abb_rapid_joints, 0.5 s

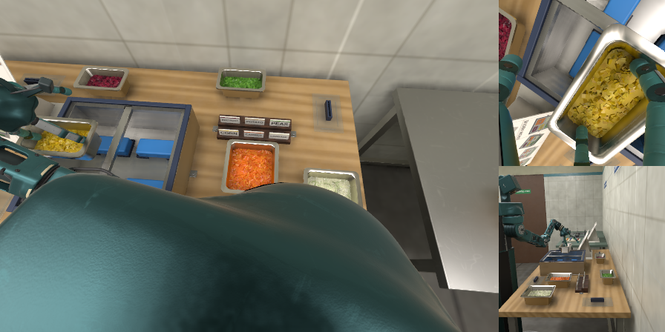R joints -99 60 67 -55 -98 -129, 124 595 199, 28 12 -95, -86 -40 -31, 136, tips 0 -84 153, 63 36 157, -62 36 156. Torso joints 573. Base. Camera 82 30 645, 35 20 -91, 49 -87 0
MoveAbsJ [-98.7,60.2,66.7,-55.4,-97.6,-129.3], vmax, fine, tool0;
g_MoveTo 135.8;
Set_thumb [0.0,-84.4,152.7];
Set_index [63.2,36.5,156.6];
Set_middle [-61.7,35.6,156.1];
Set_torso [573.1];
Set_base [0.0,0.0,0.0];

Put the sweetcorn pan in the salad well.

MoveAbsJ [-98.5,55.8,66.9,-54.3,-95.2,-125.5], vmax, fine, tool0;
g_MoveTo 147.8;
Set_index [106.5,61.5,125.8];
Set_middle [-106.2,61.5,125.8];
